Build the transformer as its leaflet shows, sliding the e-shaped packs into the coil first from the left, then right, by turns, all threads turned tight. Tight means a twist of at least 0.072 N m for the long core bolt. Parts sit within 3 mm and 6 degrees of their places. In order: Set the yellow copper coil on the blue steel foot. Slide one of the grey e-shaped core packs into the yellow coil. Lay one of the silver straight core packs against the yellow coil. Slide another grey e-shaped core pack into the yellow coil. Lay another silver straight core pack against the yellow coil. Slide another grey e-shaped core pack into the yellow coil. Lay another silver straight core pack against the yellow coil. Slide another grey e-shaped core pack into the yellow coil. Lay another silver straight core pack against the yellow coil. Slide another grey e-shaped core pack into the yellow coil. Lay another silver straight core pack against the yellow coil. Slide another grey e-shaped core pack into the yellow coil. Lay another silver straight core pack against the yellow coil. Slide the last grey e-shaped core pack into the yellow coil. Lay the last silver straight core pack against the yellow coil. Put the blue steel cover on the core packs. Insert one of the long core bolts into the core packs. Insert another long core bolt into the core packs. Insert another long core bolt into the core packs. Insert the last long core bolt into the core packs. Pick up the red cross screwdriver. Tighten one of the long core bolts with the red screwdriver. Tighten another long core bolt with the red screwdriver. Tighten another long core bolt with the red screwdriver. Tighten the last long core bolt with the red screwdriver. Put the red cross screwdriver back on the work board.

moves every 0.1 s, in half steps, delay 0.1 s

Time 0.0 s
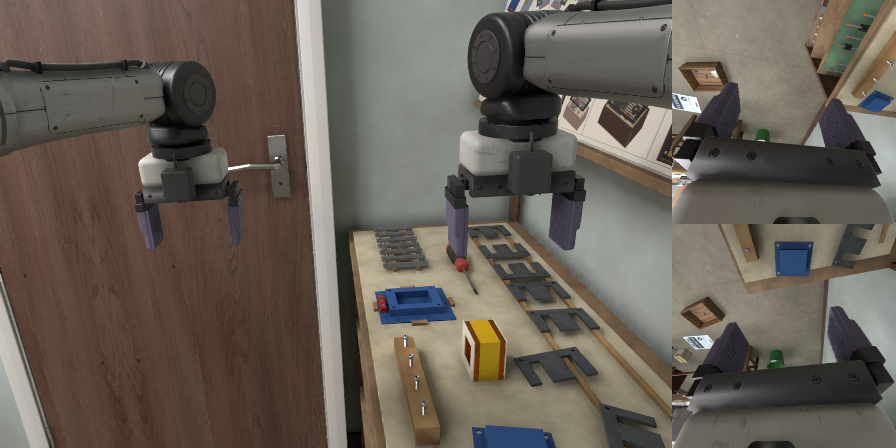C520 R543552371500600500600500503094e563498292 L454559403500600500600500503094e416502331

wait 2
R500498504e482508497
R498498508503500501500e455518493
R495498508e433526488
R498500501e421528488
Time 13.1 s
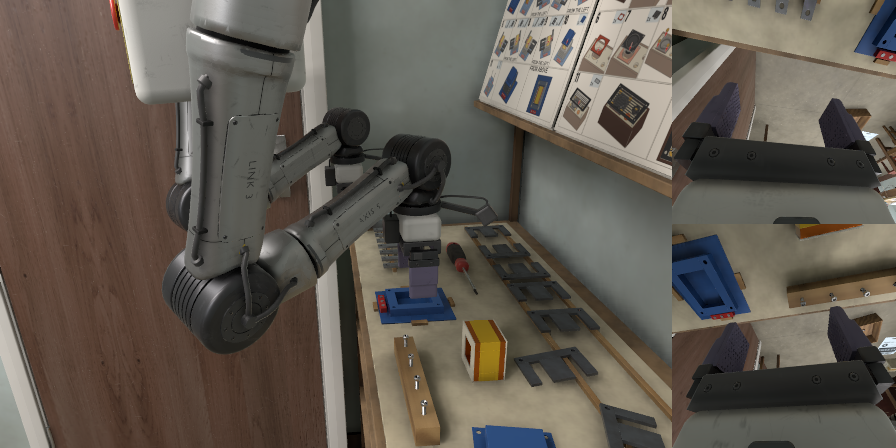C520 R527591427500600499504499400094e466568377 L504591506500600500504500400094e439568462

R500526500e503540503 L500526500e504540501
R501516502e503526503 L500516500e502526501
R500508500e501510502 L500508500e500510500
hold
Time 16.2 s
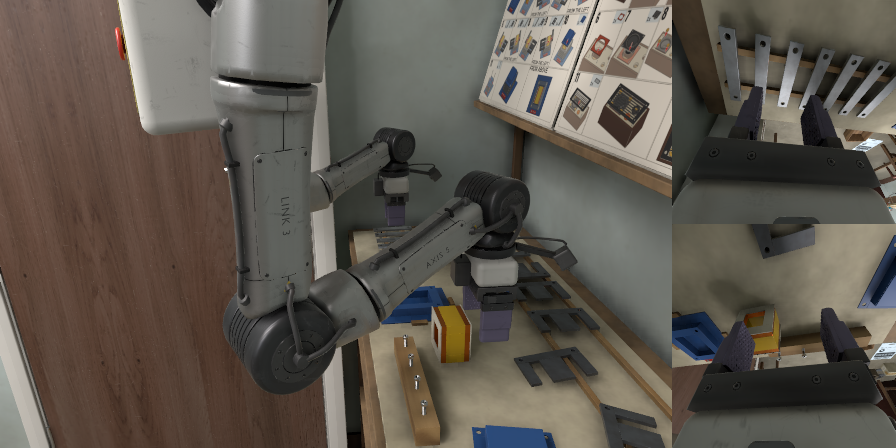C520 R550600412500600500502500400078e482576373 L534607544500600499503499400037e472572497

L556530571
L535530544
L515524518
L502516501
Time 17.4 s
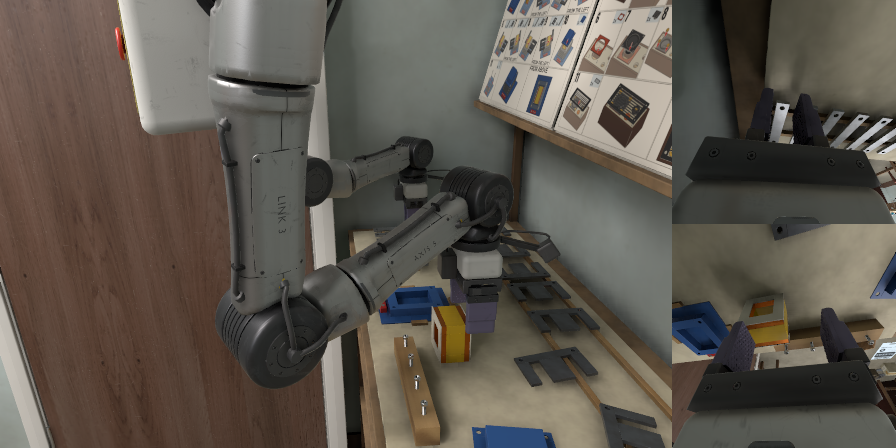C520 R543599420500600500503500400078e477575378 L544615556500600500504500400026e480568506

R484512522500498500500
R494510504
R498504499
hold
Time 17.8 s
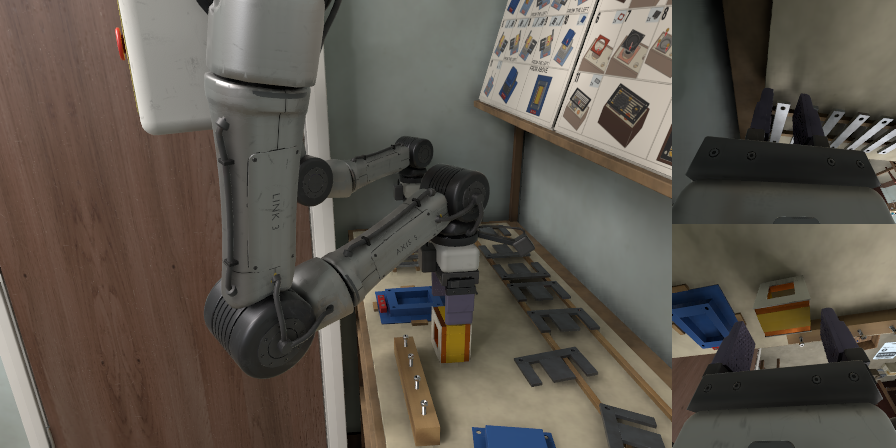C520 R540600424500600500504500400078e476575379 L544615556500600500504500400026e480568506

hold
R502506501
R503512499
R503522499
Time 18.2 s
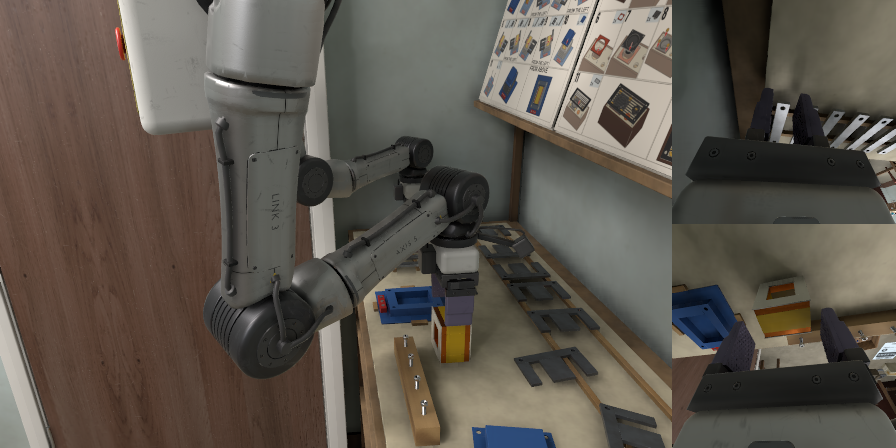C520 R540602424500600500504500400078e476575378 L544615556500600500504500400026e480568506

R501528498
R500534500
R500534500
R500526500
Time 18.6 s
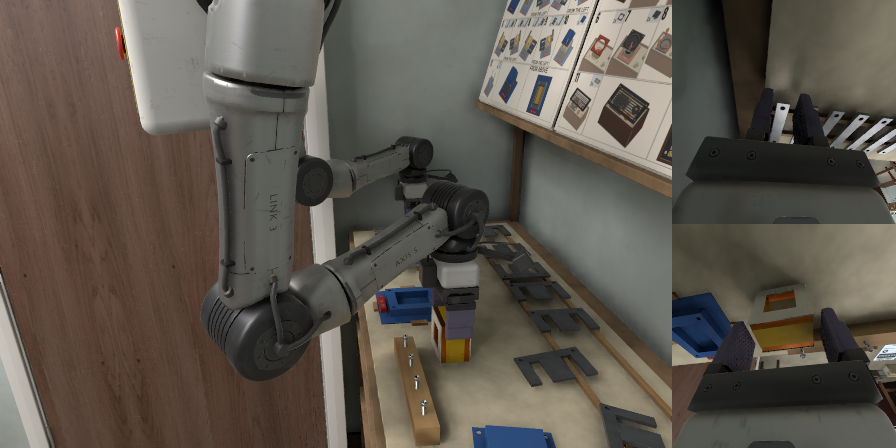C520 R540608424500600500504500400078e475575377 L544615556500600500504500400026e480568506

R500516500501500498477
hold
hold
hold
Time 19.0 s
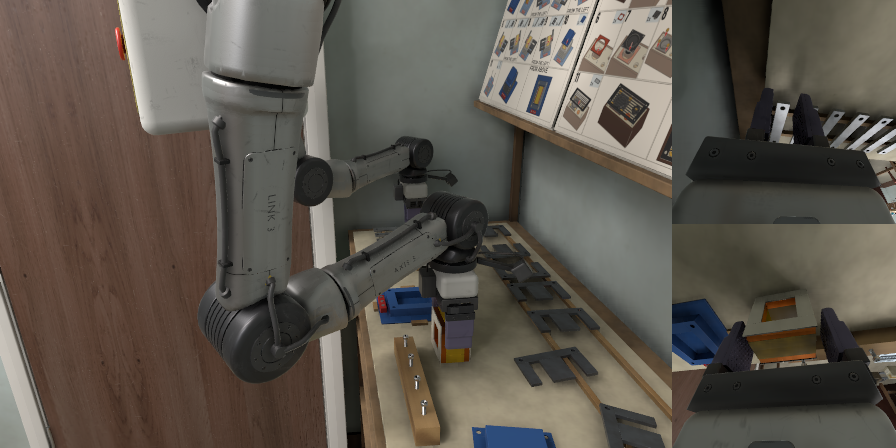C520 R540610424500600500504500400075e475575377 L544615556500600500504500400026e480568506

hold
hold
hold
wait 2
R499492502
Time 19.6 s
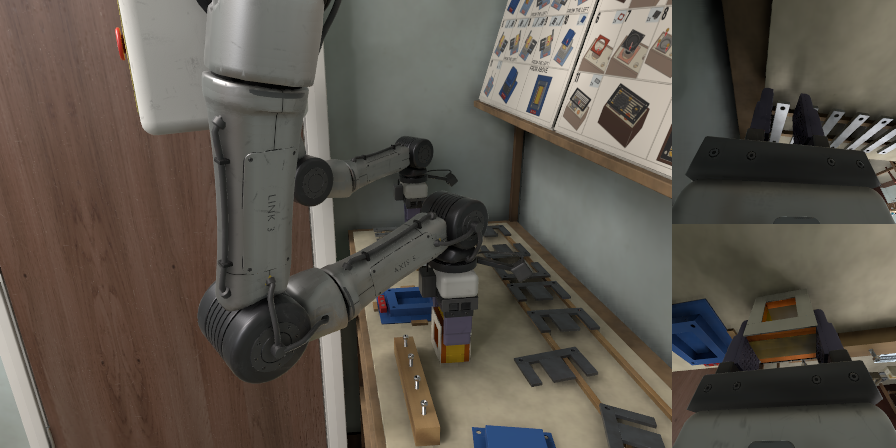C520 R540610424500600500504500400060e475575377 L544615556500600500504500400026e480568506

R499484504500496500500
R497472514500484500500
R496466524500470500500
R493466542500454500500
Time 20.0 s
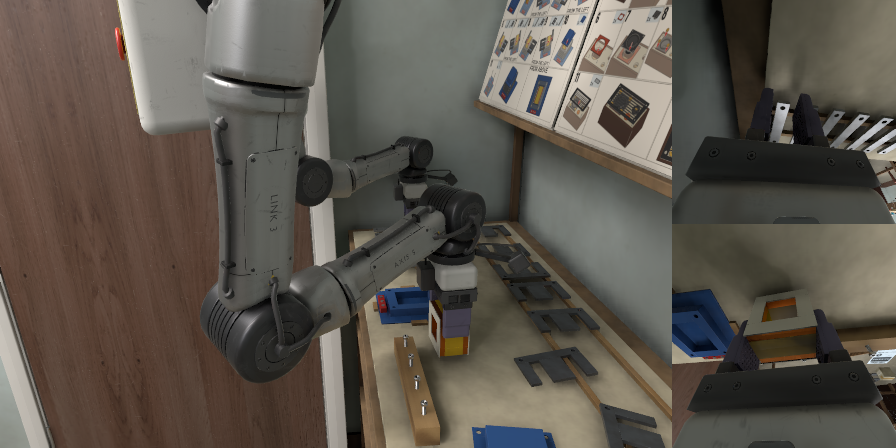C520 R540606427500600500515500401060e477575377 L544615556500600500504500400026e480568506

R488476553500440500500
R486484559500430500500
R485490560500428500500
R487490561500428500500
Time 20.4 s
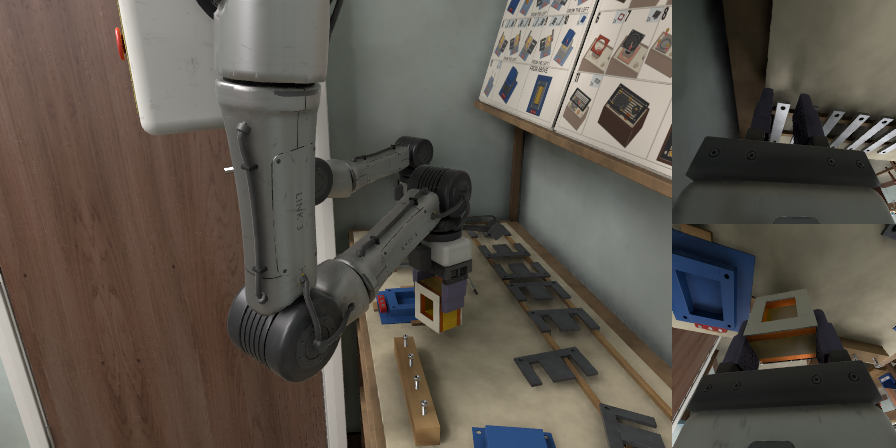C520 R537602439501600500559499419060e486576377 L544615556500600500504500400026e480568506

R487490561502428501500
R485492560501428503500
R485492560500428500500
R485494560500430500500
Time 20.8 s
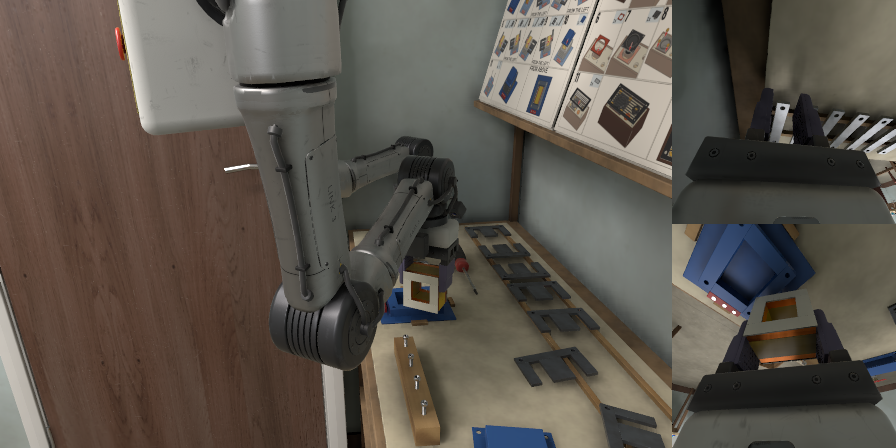C520 R533601451500600500592500460060e497575381 L544615556500600500504500400026e480568505

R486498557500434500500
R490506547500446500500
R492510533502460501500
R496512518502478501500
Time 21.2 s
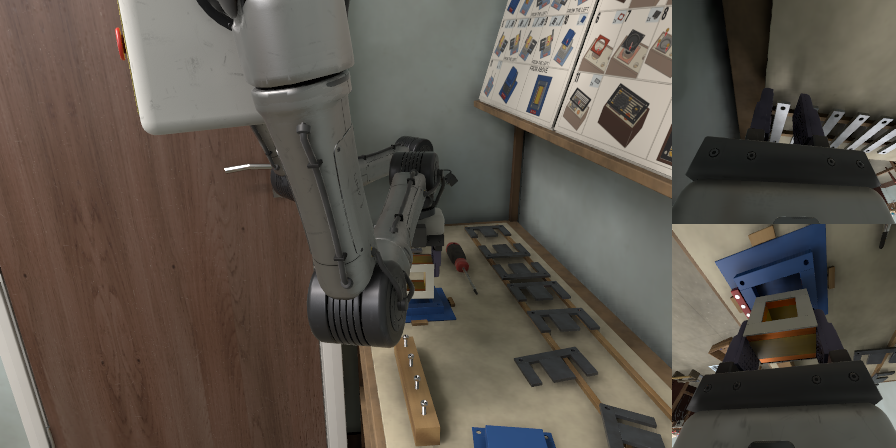C520 R531603461500600500600500499060e506574385 L544615557500600500504500400026e480568506

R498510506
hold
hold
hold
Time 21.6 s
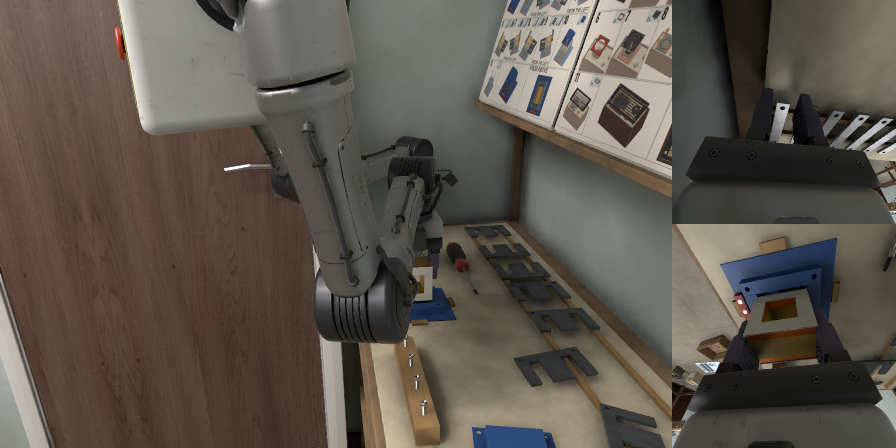C520 R531604462500600500600500503060e506573385 L544615556500600500504500400026e480568506

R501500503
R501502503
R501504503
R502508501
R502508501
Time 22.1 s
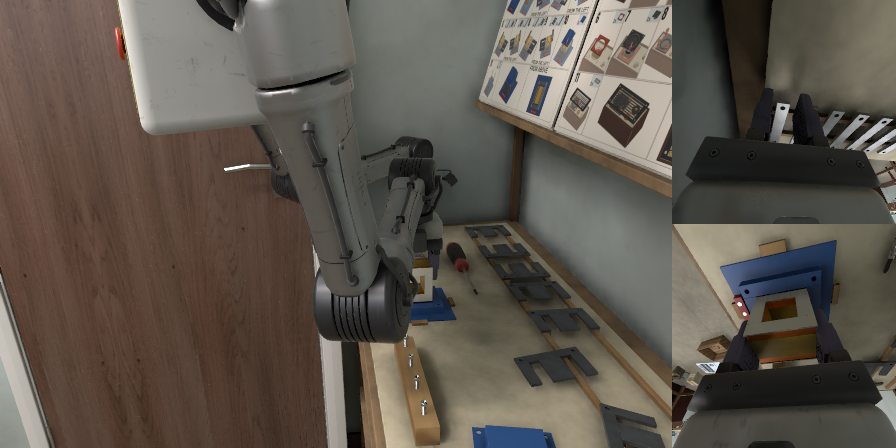C520 R531606462500600500600500503060e506573386 L544615556500600500504500400026e480568506

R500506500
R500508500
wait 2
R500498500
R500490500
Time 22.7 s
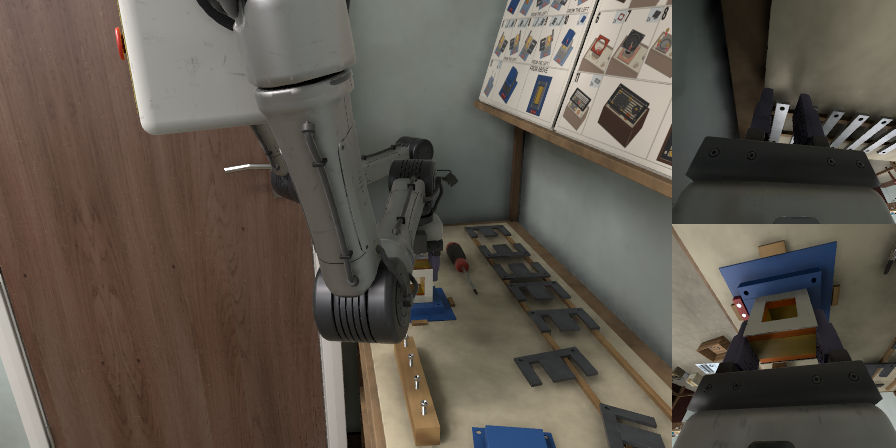C520 R531606462500600501600500503060e506573385 L544615556500600500504500400026e480568506

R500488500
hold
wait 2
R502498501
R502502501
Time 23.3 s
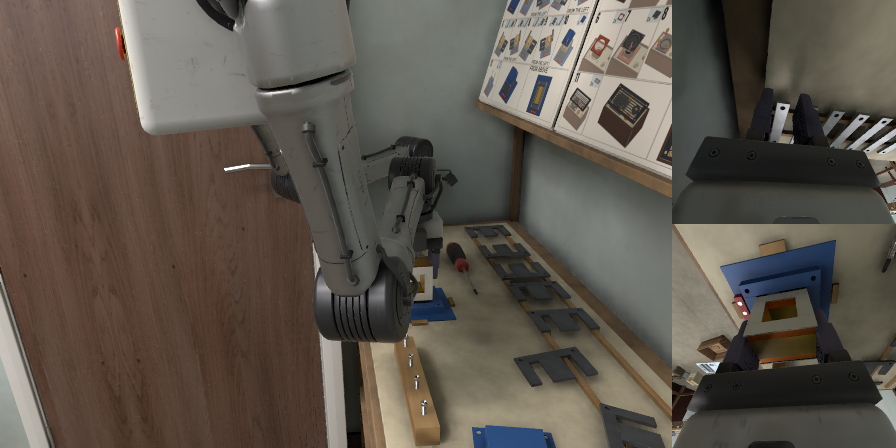C520 R531605462500600500600500503060e506573386 L544615556500600500504500400026e480568506

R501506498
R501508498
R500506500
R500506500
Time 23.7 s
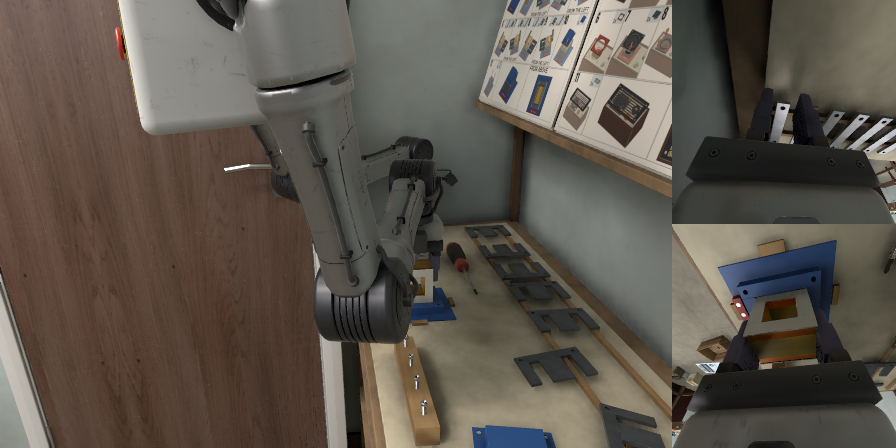C520 R531606462500600501600500503060e506573385 L544615556500600500504500400026e480568506

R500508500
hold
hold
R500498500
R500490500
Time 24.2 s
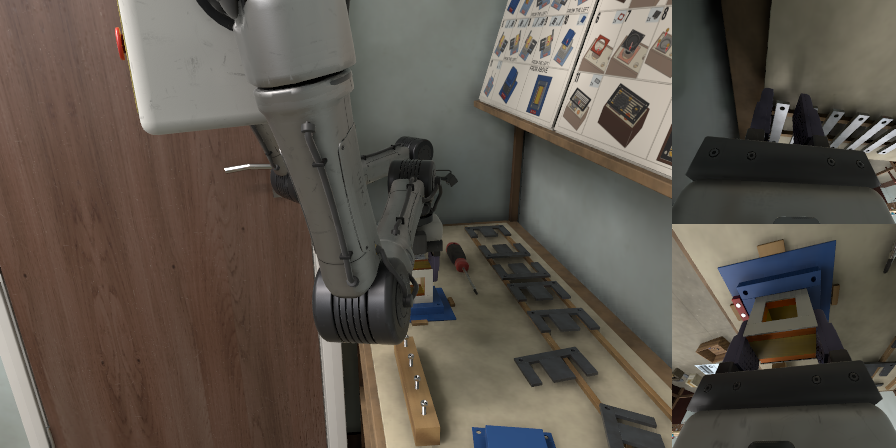C520 R531606462501600501600499503060e506574385 L544615556500600500504500400026e480568506

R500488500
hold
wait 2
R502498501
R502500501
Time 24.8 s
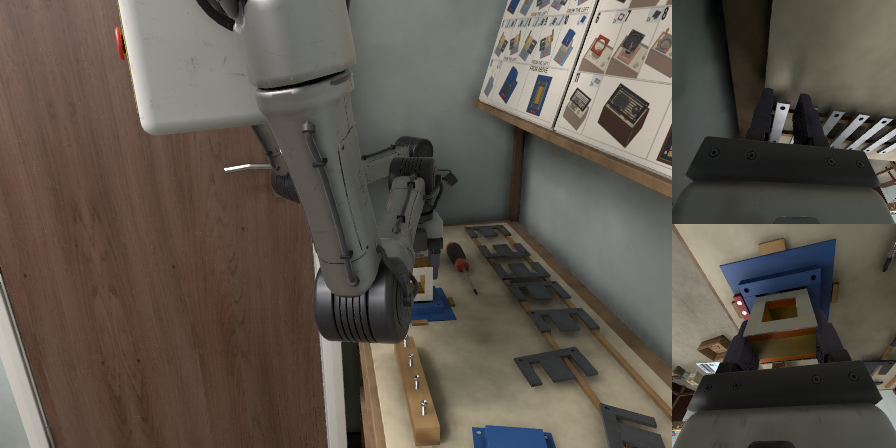C520 R531605462500600500600500503060e506573386 L544615556500600500504500400026e480568506

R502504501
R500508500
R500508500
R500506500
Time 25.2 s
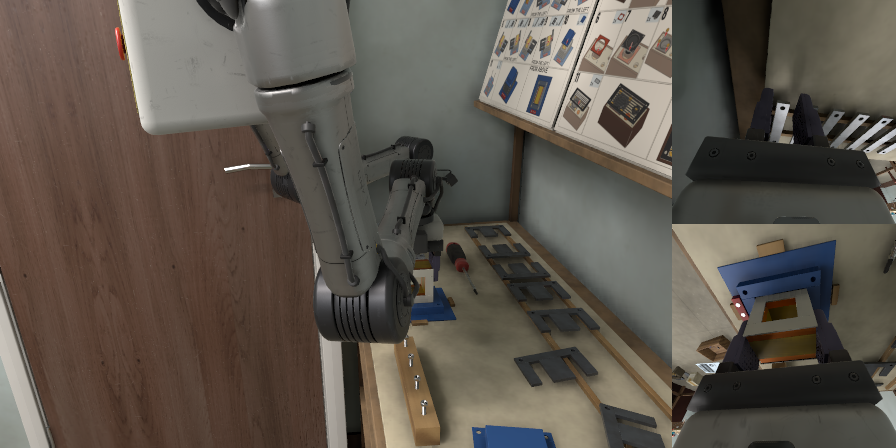C520 R531606462501600500600499503060e506573385 L544615556500600500504500400026e480568506

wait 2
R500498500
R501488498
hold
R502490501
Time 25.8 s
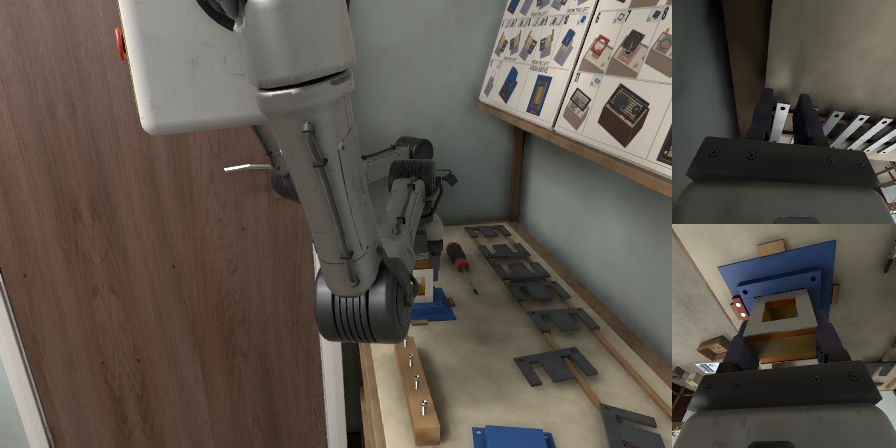C520 R531605462500600500600500503060e506573385 L544615556500600500504500400026e480568506

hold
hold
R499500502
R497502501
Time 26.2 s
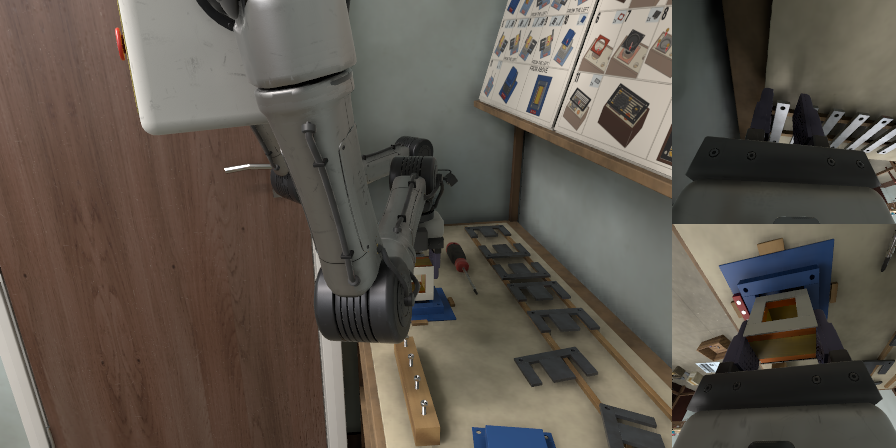C520 R531604462500600500600500503060e506573386 L544615556500600500504500400026e480568506

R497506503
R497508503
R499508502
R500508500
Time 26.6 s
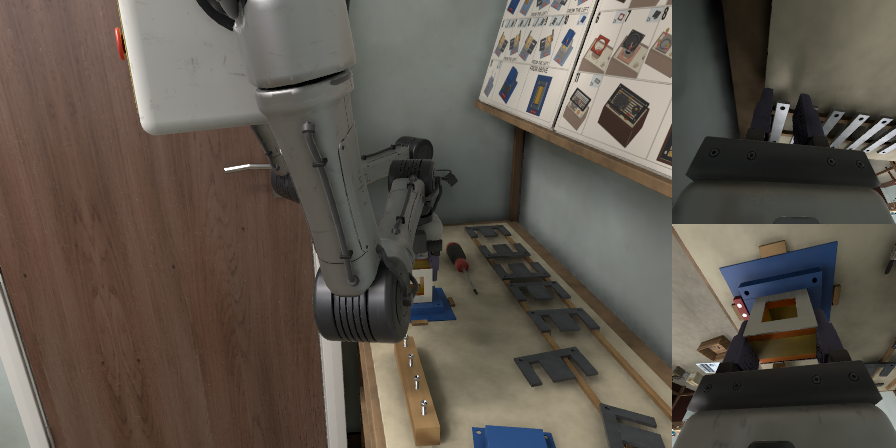C520 R531606462500600500600500503060e506573386 L544615556500600500504500400026e480568506

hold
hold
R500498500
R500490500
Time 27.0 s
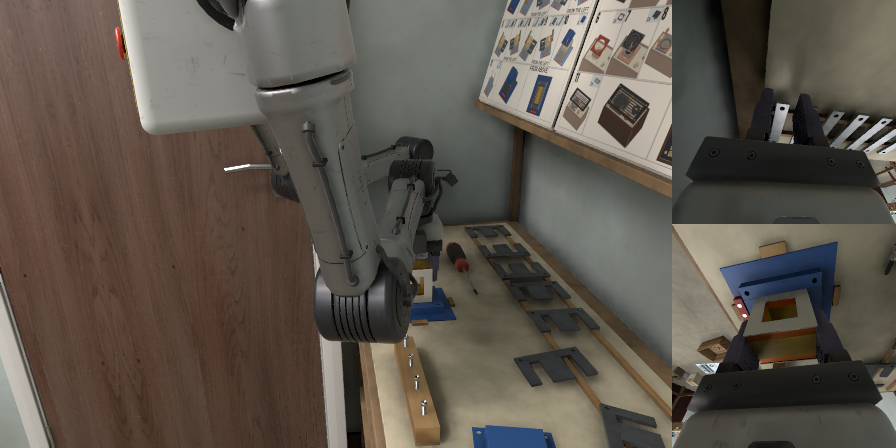C520 R531606462500600501600500503060e506573386 L544615556500600500504500400026e480568506

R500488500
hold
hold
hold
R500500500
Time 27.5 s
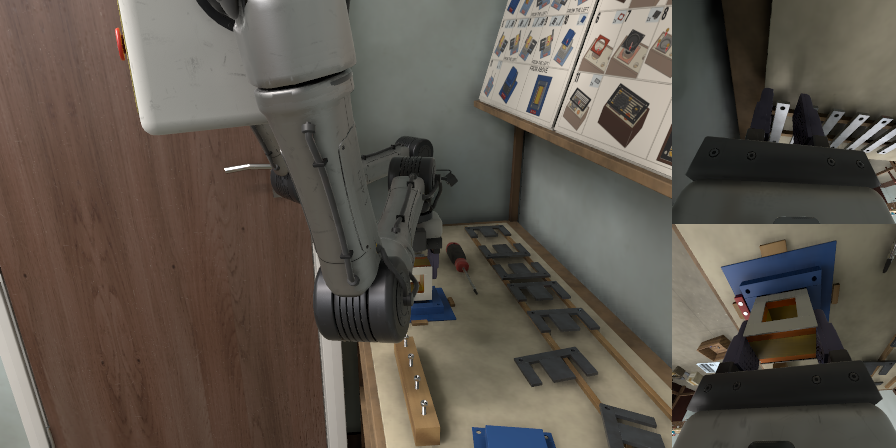C520 R531605462500600500600500503060e506573386 L544615556500600500504500400026e480568506

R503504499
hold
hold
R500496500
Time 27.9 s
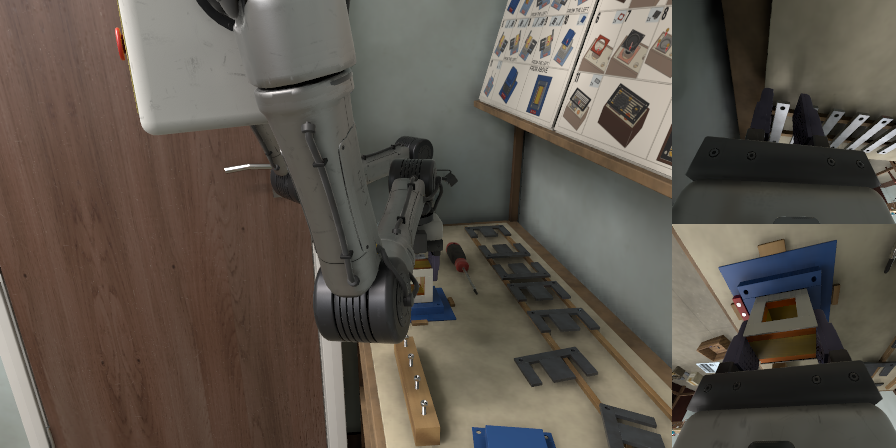C520 R531605462500600500600500503060e506573385 L544615556500600500504500400026e480568506

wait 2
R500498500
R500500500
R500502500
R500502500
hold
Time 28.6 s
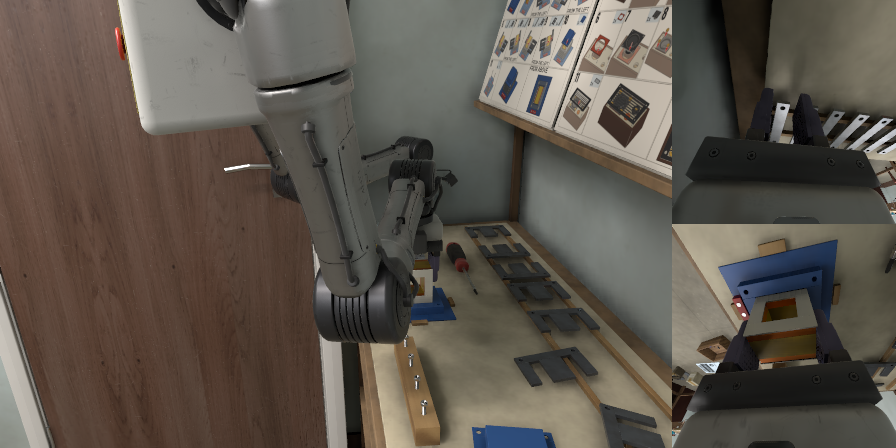C520 R531606462500600500600500503060e506573385 L544615556500600500504500400026e480568506

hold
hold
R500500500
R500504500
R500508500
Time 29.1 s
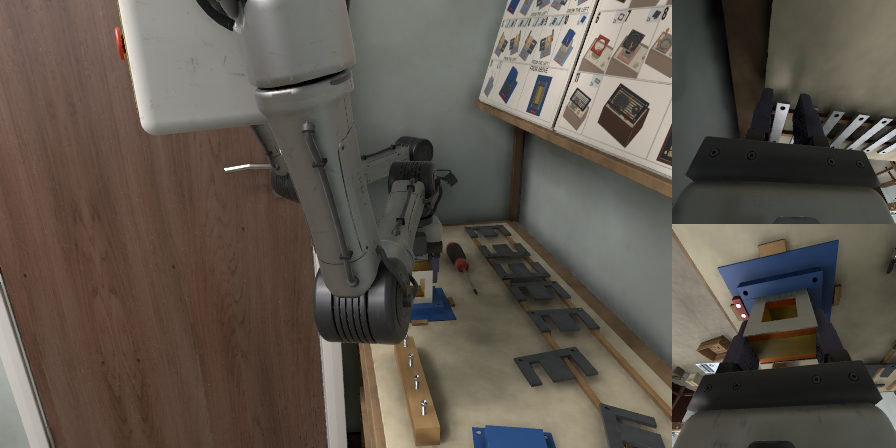C520 R531607462500600500600500503060e506574385 L544615556500600500504500400026e480568506

R502510501
R502510501
R500508500500500500514
R500504500
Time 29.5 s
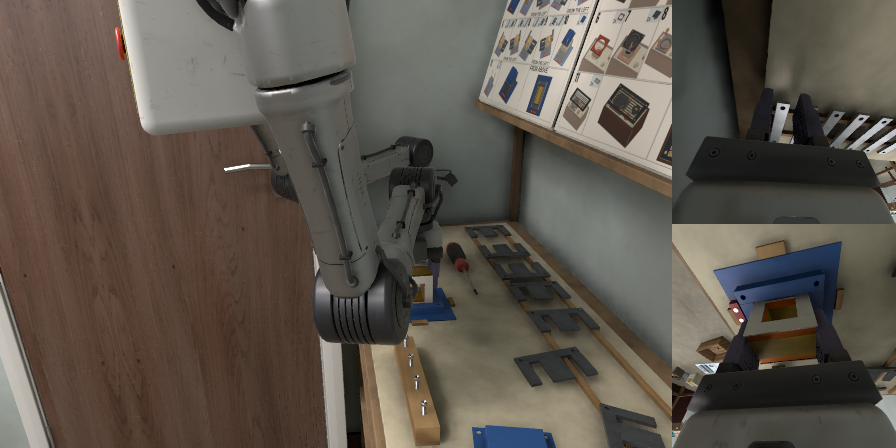C520 R531610462500600500600500503060e506574385 L544615556500600500504500400026e480568506

hold
hold
hold
hold
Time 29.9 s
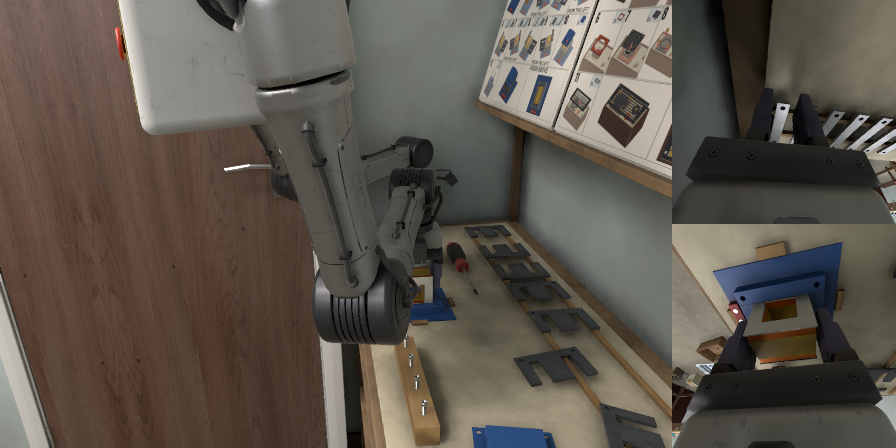C520 R531610462500600500600500503074e506574385 L544615556500600500504500400026e480568506

R500498500
R500486500
R502468501
R508446501500508500500
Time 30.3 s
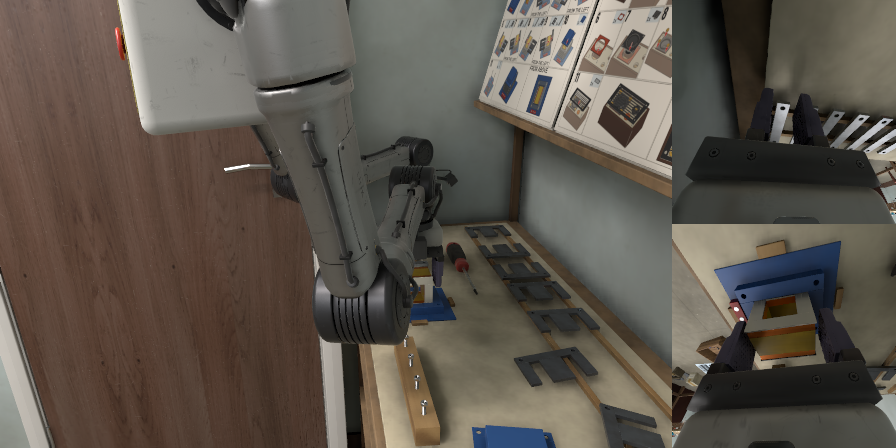C520 R531606462500600500600500503074e506573385 L544615556500600500504500400026e480568506

R515434501500516500500
R512452502
R506482500
hold
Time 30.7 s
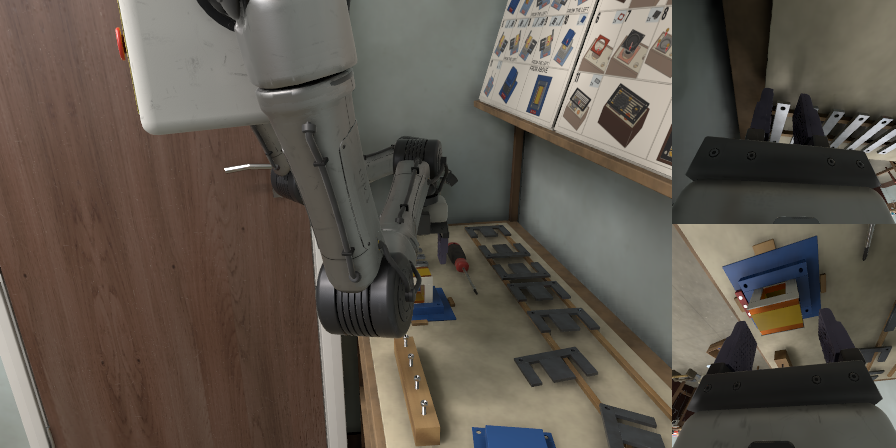C520 R533597462500600501600500496074e507573388 L544615557500600500504500400026e480568506

hold
R527484503500528500503
R554468504500554500500
R569472508500568500500
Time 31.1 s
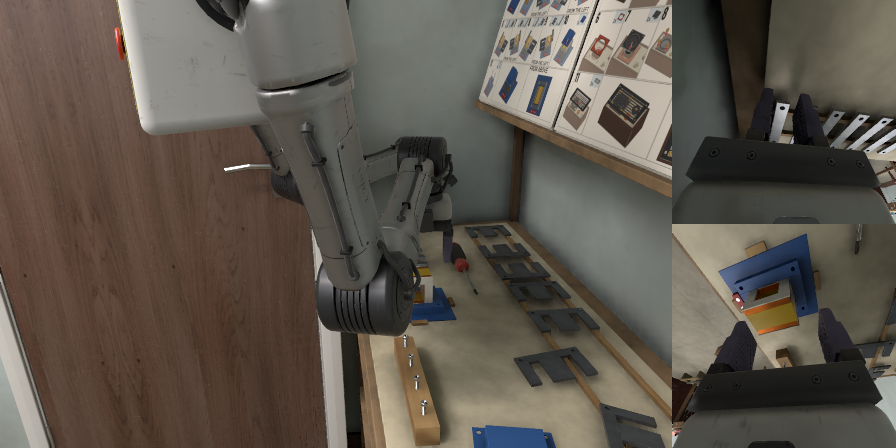C520 R538594463500600501597500477074e507572391 L544615556500600500504500400026e480568505

R568490505500566500500
R542500502500542500500
R515500501
hold
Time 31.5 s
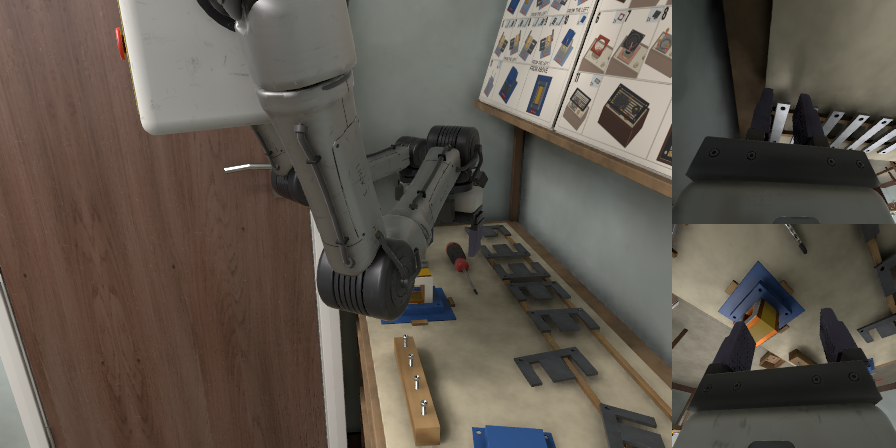C520 R548593463500600500585500448077e508571396 L544615556500600500504500400026e480568506

hold
R500500500
hold
hold
R529504502500530500500e516494508
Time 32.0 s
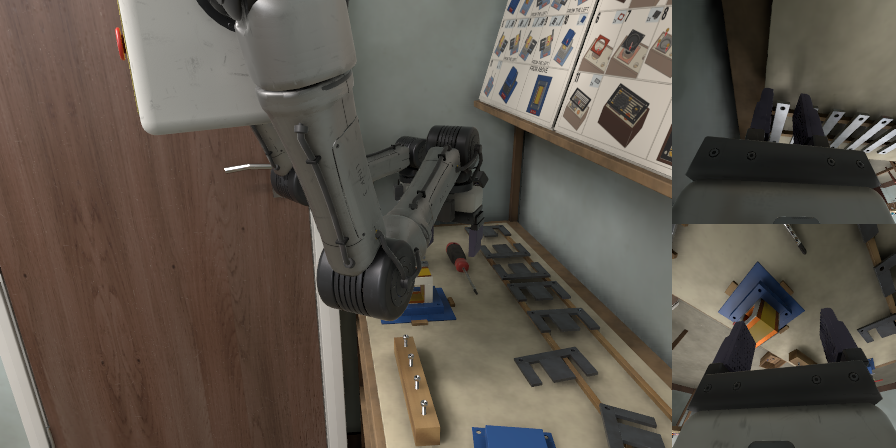C520 R548593463500600500586500448077e508571396 L544615556500600500504500400026e480568506

R560510504500558500500e533488514
R576520506500570500500e546484514
R574536507500570500500e539484516
R570556506500572500500e538484513
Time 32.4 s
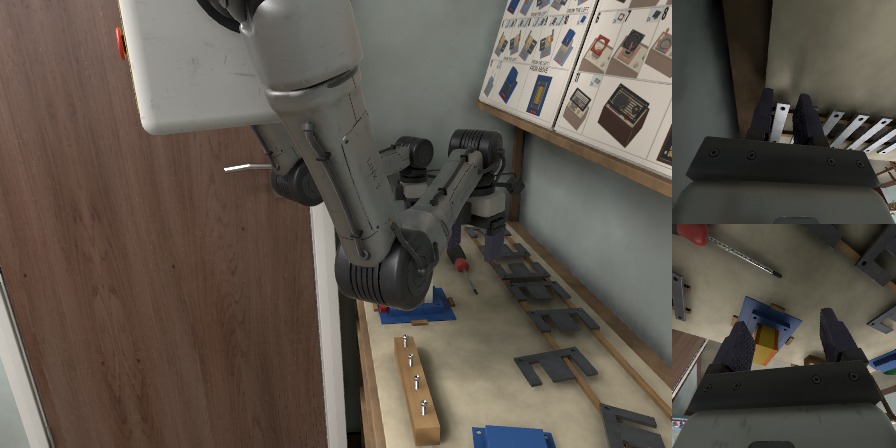C520 R561597464500600500554500416077e515568399 L544615557500600500504500400026e480568506

R568568505500570500500e531484520
R566566504500564500500e525482524
R556556505501554498500e526482522
R535538502501534498500e525486509
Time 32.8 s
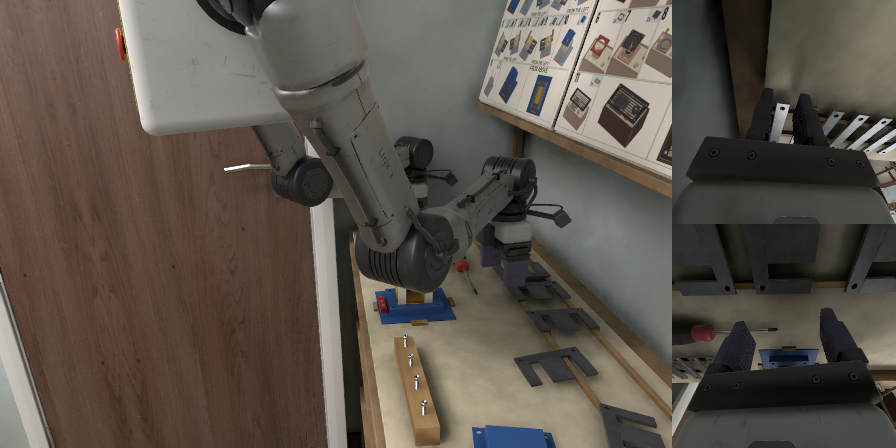C520 R575610466500600500511500401077e522564404 L544615557500600500504500400026e480568505

R517526500501516498500e518492498
Re508498496
R500504500500502500500
hold
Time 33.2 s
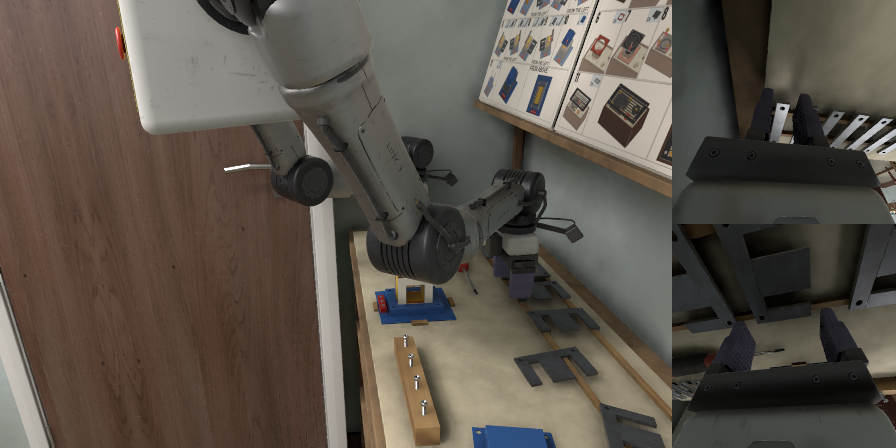C520 R577614465500600500503500400077e524563403 L544615556500600500503500400026e480568505

hold
R500506500
R500512500
R500516500
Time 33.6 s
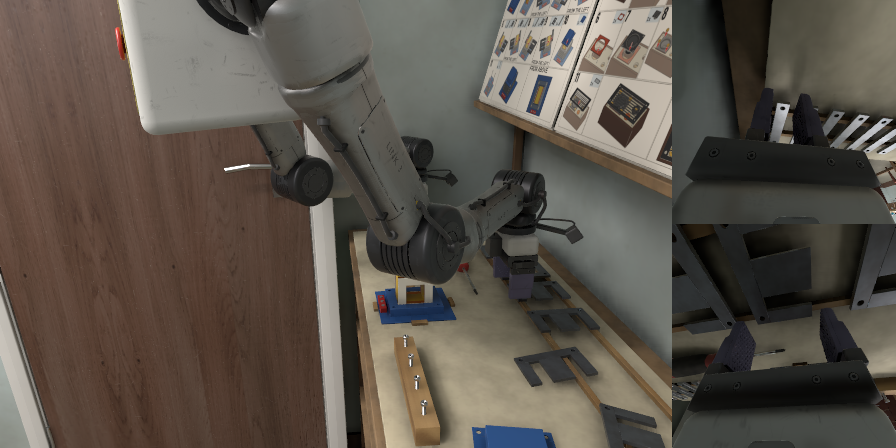C520 R577615466500600500503500400077e524563404 L544615556500600500504500400026e480568506

R500516500
R500512500
R500508500
R500504500
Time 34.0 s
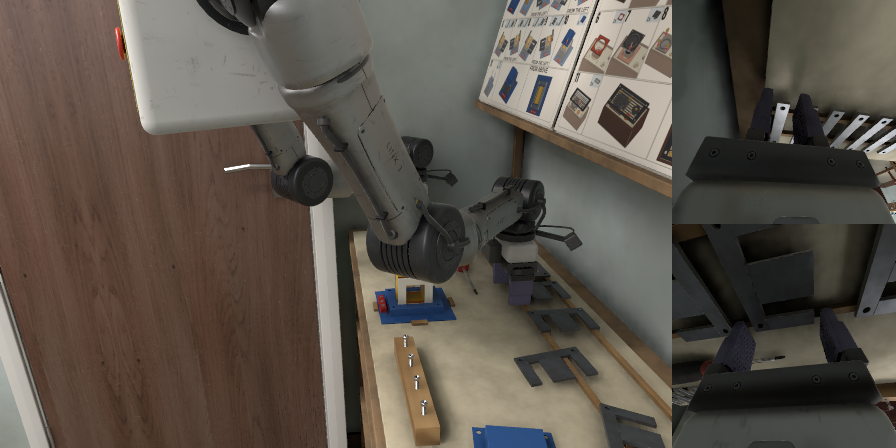C520 R577618466500600500503500400077e524563404 L544615556500600500504500400026e480568506

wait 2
R500500500500500500460
R500500500500500500460
R500500500500500500460
R500500500500500500460
